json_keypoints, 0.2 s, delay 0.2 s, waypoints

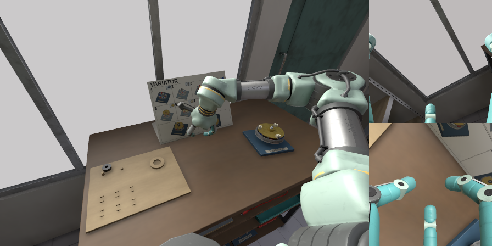R 519 -351 132, 40 -12 -91, 12 -98 18, 45, tips 0 -30 147, 26 15 147, -27 15 147. L 398 391 413, 98 -20 -7, -21 -98 -5, 142, tips 0 82 147, 71 -41 147, -71 -41 147. Base. Head -30 36. Camera 100 -43 546, 70 -40 -59, -50 -87 0
{"right": {"points": [471.7, -337.6, 241.7, 515.3, -319.8, 126.6, 523.2, -383.1, 138.1], "thumb": [0.0, -30.5, 146.5], "index": [26.4, 14.9, 146.7], "middle": [-26.6, 14.8, 146.9]}, "left": {"points": [280.6, 415.0, 421.4, 381.2, 311.6, 408.6, 414.5, 470.0, 416.9], "thumb": [0.0, 82.0, 146.6], "index": [71.1, -41.0, 146.5], "middle": [-71.1, -41.0, 146.5]}, "base": [0.0, 0.0, 0.000], "head": [-0.519, 0.627]}

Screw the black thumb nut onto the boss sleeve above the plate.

{"right": {"points": [499.5, -257.4, 232.6, 542.2, -231.9, 118.8, 550.9, -294.9, 125.9], "thumb": [0.0, -29.8, 146.5], "index": [26.6, 15.2, 146.8], "middle": [-26.3, 14.8, 145.9]}, "left": {"points": [280.3, 414.3, 421.4, 380.8, 310.8, 408.7, 414.1, 469.2, 417.2]}, "base": [0.2, 0.7, 0.001], "head": [-0.518, 0.627]}
